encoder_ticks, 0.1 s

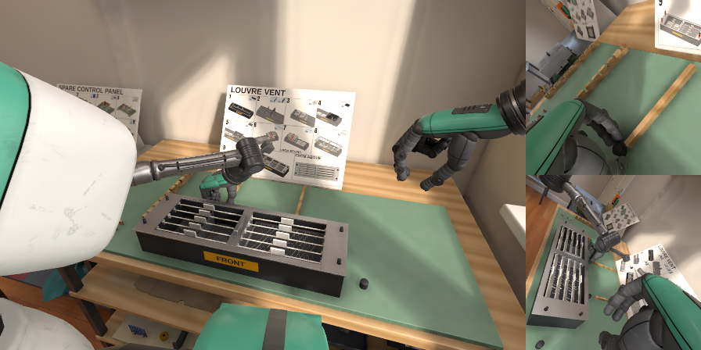R joints 106 93 -62 95 129 -88 -44, 426 -402 263, 11 15 -98, 53 83 19, 20, tips 15 29 125, 23 64 125, 7 64 126, -10 40 66, -21 40 59. L joints 100 -7 -92 52 56 -108 118, 611 -16 30, 2 5 -100, -44 -90 -5, 20, tips 15 -30 125, 23 -65 125, 6 -65 125, -10 -40 66, -22 -39 60. Torso joints 177. Base. Camera 24 -216 499, 84 12 -52, 14 -99 -1
3255,3103,1338,3134,3521,1044,1550,20,15,29,125,23,64,125,7,64,126,-10,40,66,-21,40,59,3187,1965,996,2640,2680,816,3395,20,15,-30,125,23,-65,125,6,-65,125,-10,-40,66,-22,-39,60,177,0,0,2048

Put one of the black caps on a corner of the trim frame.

3255,3103,1338,3134,3521,1044,1550,20,15,30,125,23,64,125,7,64,126,-10,40,66,-21,40,59,3186,1965,996,2639,2679,817,3395,18,15,-32,125,23,-63,125,6,-62,125,-10,-40,65,-22,-39,60,177,0,0,2048
